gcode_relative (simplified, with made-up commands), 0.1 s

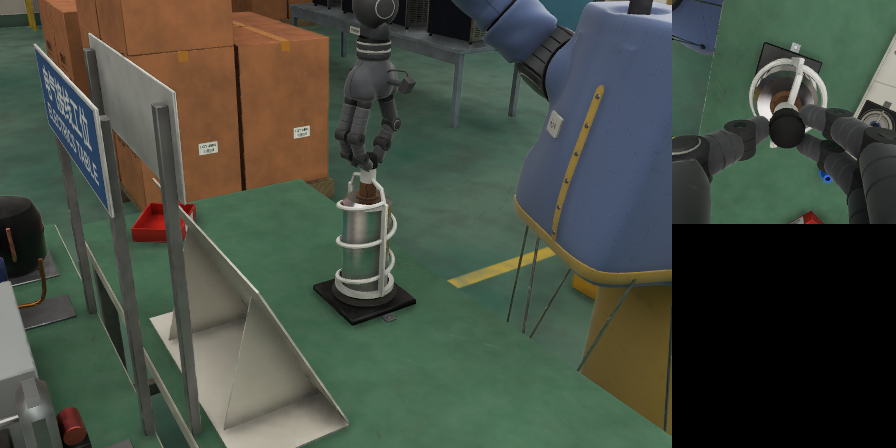R 544 0 309, 0 1 -100, 81 59 1, 24, tips 0 -24 177, 15 23 179, -15 23 178. Camera 807 1102 720, -16 -88 -44, -98 17 1

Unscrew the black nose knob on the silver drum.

G91 G1 X0.0 Y0.0 Z0.0 A0.0 B0.0 C0.5 S6.6
M100 (thumb) 0.0 10.3 -5.8
M100 (index) 0.0 -9.3 -3.9
M100 (middle) 0.0 -8.5 -4.0
